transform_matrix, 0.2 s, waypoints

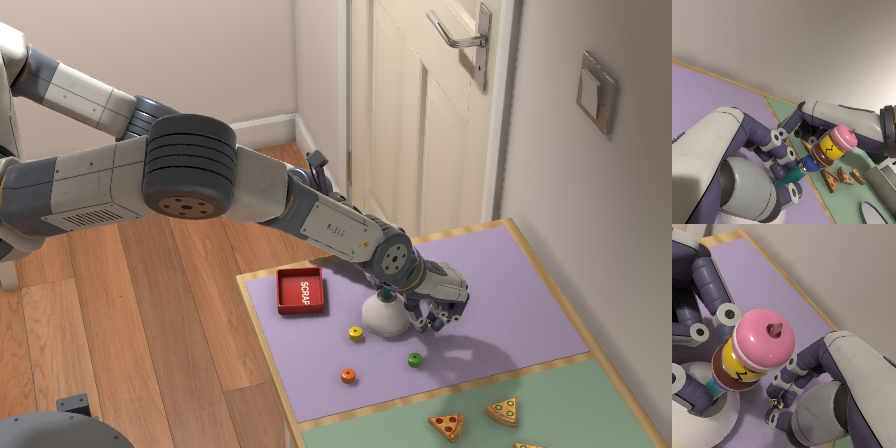R 647 -325 839, -1 0 -100, 98 21 -1, 6, tips 15 33 125, 24 55 126, 7 53 125, -10 42 56, -22 42 51. L 602 -262 876, -20 -96 -21, -98 20 -1, 6, tips 15 -35 124, 24 -55 126, 6 -57 125, -10 -43 56, -22 -42 51. Camera 179 -1392 1973, 23 74 -63, 95 -30 -1
right matrix: -0.210 0.978 -0.006 0.647 0.978 0.210 0.000 -0.325 0.001 -0.006 -1.000 0.839; gripper: 0.006; thumb: 0.015 0.033 0.125; index: 0.024 0.055 0.126; middle: 0.007 0.053 0.125; ring: -0.010 0.042 0.056; little: -0.022 0.042 0.051
left matrix: -0.047 -0.980 -0.196 0.602 -0.201 0.201 -0.959 -0.262 0.978 -0.006 -0.207 0.876; gripper: 0.006; thumb: 0.015 -0.035 0.124; index: 0.024 -0.055 0.126; middle: 0.006 -0.057 0.125; ring: -0.010 -0.043 0.056; little: -0.022 -0.042 0.051

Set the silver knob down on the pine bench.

right matrix: -0.210 0.978 -0.006 0.648 0.978 0.210 -0.001 -0.325 0.000 -0.006 -1.000 0.818; gripper: 0.000; thumb: 0.017 0.045 0.121; index: 0.022 0.047 0.123; middle: 0.006 0.048 0.123; ring: -0.010 0.042 0.057
left matrix: -0.047 -0.980 -0.196 0.602 -0.202 0.201 -0.958 -0.263 0.978 -0.006 -0.207 0.876; gripper: 0.000; thumb: 0.017 -0.053 0.118; index: 0.021 -0.043 0.121; middle: 0.006 -0.051 0.122; ring: -0.011 -0.043 0.056
